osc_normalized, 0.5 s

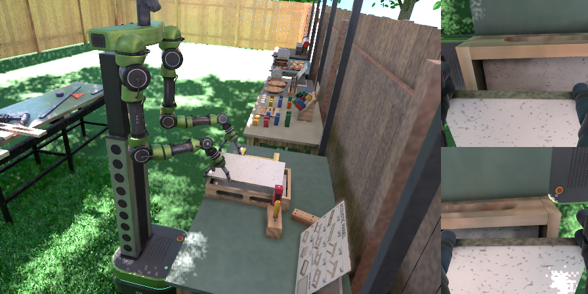R 428 0 930, 2 7 -100, -100 -3 -3, 126, tips 0 -74 145, 12 73 147, -12 74 146. L 440 322 935, 2 -6 -100, 99 -11 2, 126, tips 0 74 146, 12 -74 146, -12 -73 147. Base. Camera 711 -1390 1867, -17 87 -46, 97 22 6

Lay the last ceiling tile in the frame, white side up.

[0.002, 0.016, -0.001, 0.000, 0.000, 0.000, -0.99, 0.000, 0.000, 0.000, 0.000, 0.000, 0.000, 0.000, 0.004, 0.007, 0.000, 0.017, -0.006, 0.000, 0.000, 0.000, -1.00, 0.000, 0.000, 0.000, 0.000, 0.000, 0.000, 0.000, 0.000, 0.000, -0.001, -0.006, 0.000]
